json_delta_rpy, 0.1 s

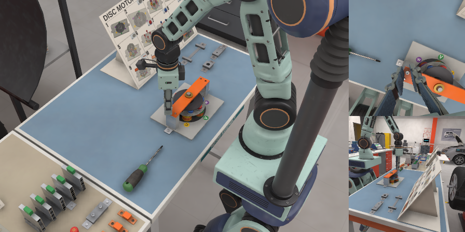R 362 11 98, 0 0 -100, 62 -79 0, 18. Base. Camera -149 731 1039, 37 -55 -75, -82 -57 1

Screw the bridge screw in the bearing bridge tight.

{"arm": {"position": {"x": -1.1, "y": 0.8, "z": 0.2}, "rotation": {"roll": 0.0, "pitch": 0.0, "yaw": 8.0}}}
